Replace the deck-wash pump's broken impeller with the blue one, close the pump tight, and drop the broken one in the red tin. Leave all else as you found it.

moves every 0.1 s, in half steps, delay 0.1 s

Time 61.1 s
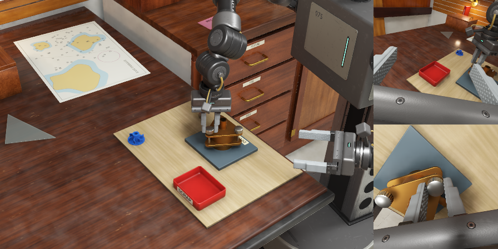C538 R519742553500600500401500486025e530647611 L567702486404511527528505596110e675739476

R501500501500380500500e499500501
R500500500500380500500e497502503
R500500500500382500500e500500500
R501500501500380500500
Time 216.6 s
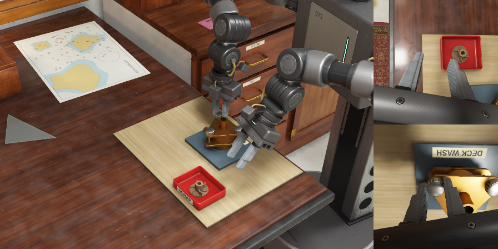C538 R528744573500600500577500436024e515654629 L532723497449583477460500591037e610650473

R500502500500452500511e506486500
R500502500500402500500
R500502500500384500500
R500502500500384500500e511478497
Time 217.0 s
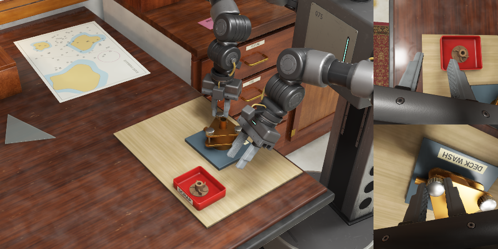C538 R528744573500600500597500476032e516651629 L532723497449583477460500591037e610650473

R500498500500382500500
R500498500500384500500
R500498500500382500500e513478495
R500500500499384501500
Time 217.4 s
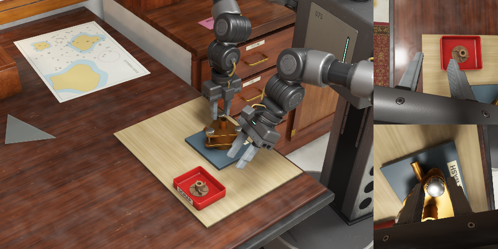C538 R528744573500600500581500559035e518647628 L532723497449583477460500591037e610650473

R500500500499384501500
R501500501500384500500e517476494
R500498500500384500500
R500498500500382500500
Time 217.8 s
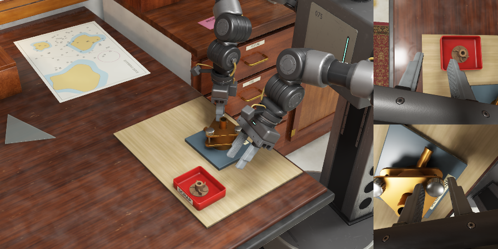C538 R528744573500600500508500600035e521642627 L532723497449583477460500591037e610649473

R500500500500382500500e518478492
R500500500500384500500
R500500500500384500500
R500500500500384500500e506494500
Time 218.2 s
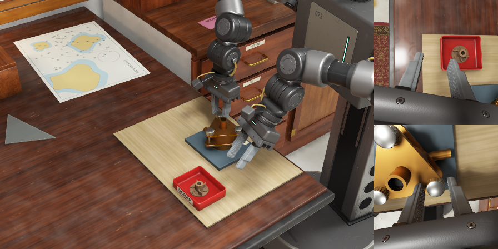C538 R528744573500600500428500570035e525638625 L532723497449583477460500591037e610649473

R500500500499386501500
R499500501500386500500e496502504
R499498501500384500500
R500500500500382500500e494504503
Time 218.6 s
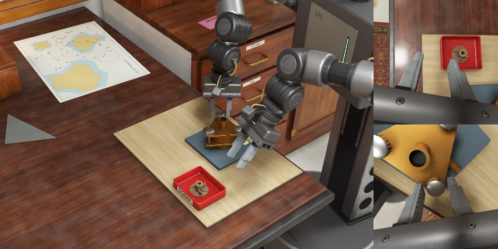C538 R528744573500600500400500491035e526637625 L532723497449583477460500591037e610650473

R500500500500384500500
R501500501500386500500e499500501
R501500501500384500500
R500500500500400500480e494506503
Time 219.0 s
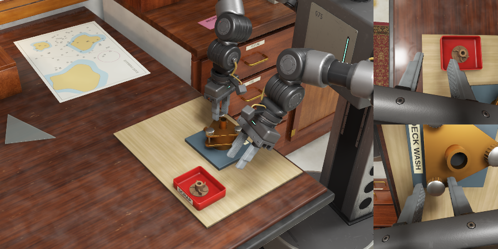C538 R528744573500600500443500418035e526637625 L532723497449583477460500591037e610649473

R500498500500476500500
R500500500500558500500
R500500500500598500500
R500502503500604500500
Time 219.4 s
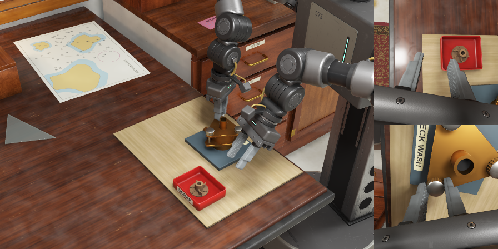C538 R528744573499600500442500418025e524639626 L532723497449583477460500591037e610650473

R500502503500606500500
R501502501500608500500
R501502501499606499500
R501502501499606499500
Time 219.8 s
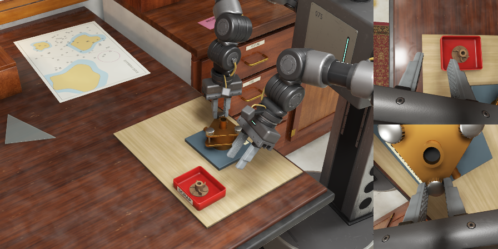C538 R528744573499600500401499484025e521643627 L532723497449583477460500591037e610650473

R501502501501604499500e489518503
R501502501501604499500
R501502501500604500500
R501502501499606499500
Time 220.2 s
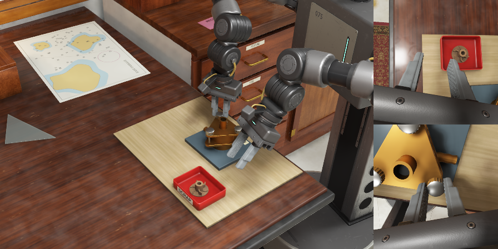C538 R528744573499600500419499558025e518648628 L532723497449583477460500591037e610649473

R501502501499606499500e490518505
R501502501501608499500
R501502501501608499500
R501502501500602500500e492516503
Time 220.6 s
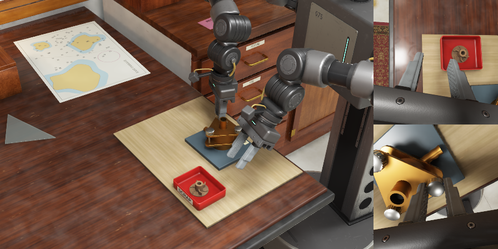C538 R528744573499600500484500599025e516652629 L532723497449583477460500591037e610650473

R501502501500584500500e500498500
R501502501500566500500e503492500
R501502501500556500500
R501502501499554499500
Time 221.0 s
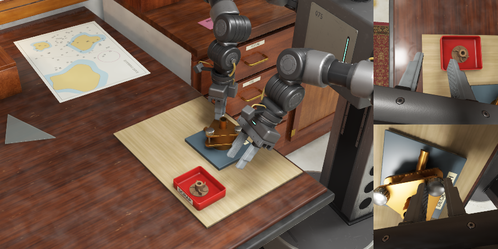C538 R528744573499600500542500591025e516653629 L532723497449583477460500591037e610649473

R501502501499554499500
R501502501500554500500e497506500
R501502501500554500500e504490498
R500500500500554500500e506486500
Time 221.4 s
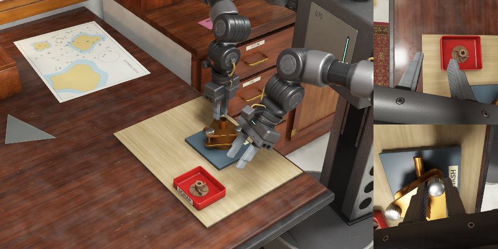C538 R528744573500600500575500567025e515654629 L532723497449583477460500591037e610649473

R500500500500554500500
R500500500500554500500
R500500500500554500500
R500500500500556500500e501498499
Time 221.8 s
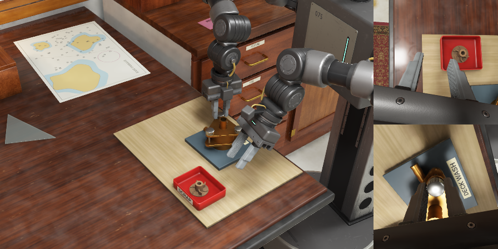C538 R528744573499600500595500532025e515654629 L532723497449583477460500591037e610650473

R500500500500556500500e506486500
R500500500500554500500
R500500500500556500500
R500500500500554500500e496506502
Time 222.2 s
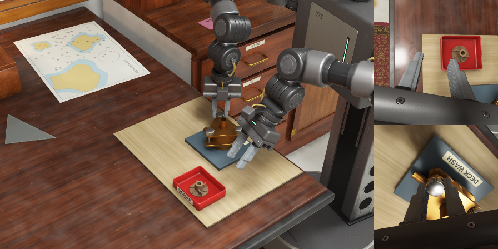C538 R528744573499600500600501493024e515653629 L532723497449583477460500591037e610650473

R500500500500482500500
hold
hold
hold
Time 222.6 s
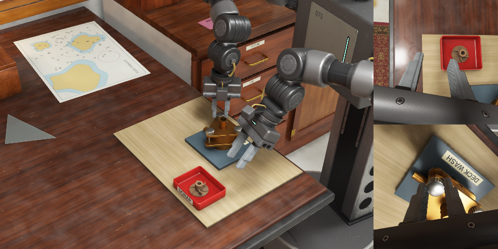C538 R528744573499600500600501494024e515653629 L532723497449583477460500591037e610649473

hold
R500500500500498500511
hold
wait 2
R499492501500488500500
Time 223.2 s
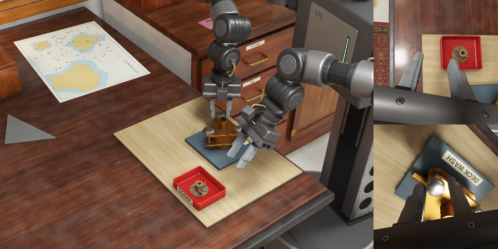C538 R528744573499600500600501495035e515653629 L532723497449583477460500591037e610649473

R499478501500468500500
R500462500500444500500
R501446501500422500500
R492444506502412504506
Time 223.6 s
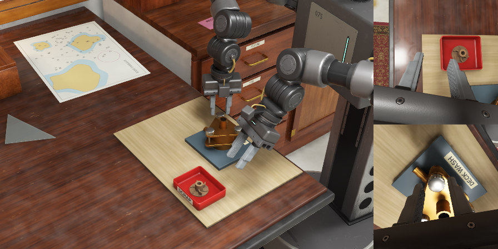C538 R528739573500600500598500518035e516649630 L532723497449583477460500591037e610649473

R476454511503410511500e527442511
R461466516504414520514
R450476522504420528500
R445484525504424531508
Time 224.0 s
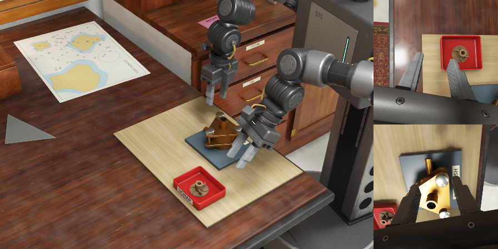C538 R523729575491600500567506574049e522638632 L532723497449583477460500591037e610650473

R443488524504424531500
R443486521503426532508
R443486521503426532500e495480550
R443484521503424532508e492484560
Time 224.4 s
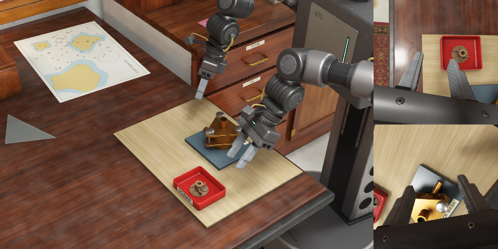C538 R511726580470595492514513598065e522632640 L532723497449583477460500591037e610650473

R446484521503424532500
R449484521503428532507
R453488519503432530500
R464490513504448522500
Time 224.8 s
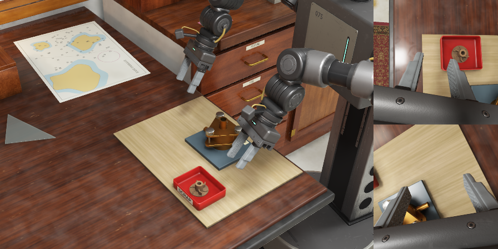C538 R499723584458587473457507590080e519631654 L532723497449583477460500591037e610650473

R482494508502474513500
R497498500
hold
hold
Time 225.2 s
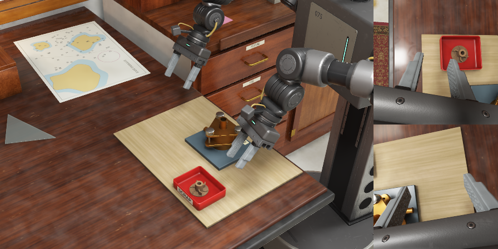C538 R494722586456583464437500577080e516633664 L532723497449583477460500591037e610650473

hold
hold
R499500501
hold
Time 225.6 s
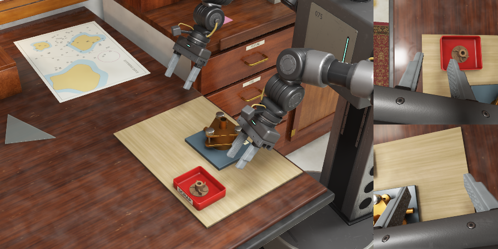C538 R494722586456583464437500577080e516633663 L532723497449583477460500591037e610650473

hold
hold
hold
hold
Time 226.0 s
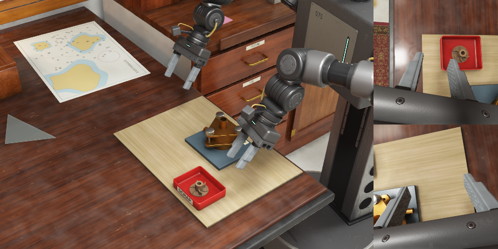C538 R494722586456583465437500578080e516634663 L532723497449583477460500591037e610650473

hold
hold
hold
hold
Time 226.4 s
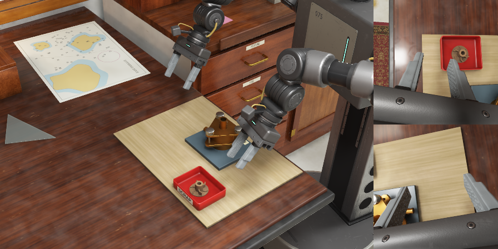C538 R494722586456583465437500578080e516634663 L532723497449583477460500591037e610650473

done
